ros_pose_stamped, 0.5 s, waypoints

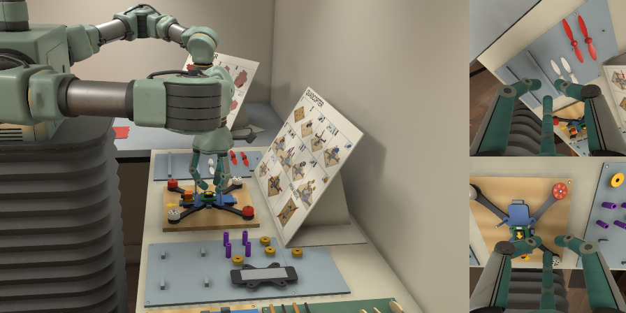R 447 -63 92, 0 1 -100, -48 -88 -1, 24, tips 0 -20 146, 18 11 147, -17 9 146. L 448 304 131, 0 0 -100, 100 -5 0, 25, tips 0 21 147, 18 -10 147, -18 -10 146. Base. Camera 364 -1097 572, 12 92 -37, 99 -12 2
right_pose: {position: {x: 0.4470, y: -0.0628, z: 0.0916}, orientation: {x: -0.969, y: 0.248, z: 0.003, w: 0.004}}
right_gripper: {position: 0.0243}
right_thumb: {thumb_x: 0.0000, thumb_y: -0.0199, thumb_z: 0.1463}
right_index: {index_x: 0.0182, index_y: 0.0107, index_z: 0.1466}
right_middle: {middle_x: -0.0169, middle_y: 0.0095, middle_z: 0.1465}
left_pose: {position: {x: 0.4479, y: 0.3042, z: 0.1306}, orientation: {x: 0.724, y: 0.690, z: 0.002, w: 0.001}}
left_gripper: {position: 0.0254}
left_thumb: {thumb_x: 0.0000, thumb_y: 0.0208, thumb_z: 0.1468}
left_index: {index_x: 0.0178, index_y: -0.0104, index_z: 0.1467}
left_middle: {middle_x: -0.0178, middle_y: -0.0104, middle_z: 0.1463}
base: {forward: 0.0000, left: 0.0000, turn_left: 0.000}

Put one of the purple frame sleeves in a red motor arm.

right_pose: {position: {x: 0.4666, y: -0.1870, z: 0.0586}, orientation: {x: -0.969, y: 0.247, z: 0.000, w: 0.001}}
right_gripper: {position: 0.0239}
right_thumb: {thumb_x: 0.0000, thumb_y: -0.0194, thumb_z: 0.1464}
right_index: {index_x: 0.0171, index_y: 0.0105, index_z: 0.1470}
right_middle: {middle_x: -0.0177, middle_y: 0.0099, middle_z: 0.1467}
left_pose: {position: {x: 0.4480, y: 0.3035, z: 0.1307}, orientation: {x: 0.724, y: 0.690, z: 0.002, w: 0.000}}
left_gripper: {position: 0.0256}
left_thumb: {thumb_x: 0.0000, thumb_y: 0.0205, thumb_z: 0.1466}
left_index: {index_x: 0.0183, index_y: -0.0100, index_z: 0.1460}
left_middle: {middle_x: -0.0180, middle_y: -0.0103, middle_z: 0.1462}
base: {forward: 0.0001, left: 0.0000, turn_left: 0.000}
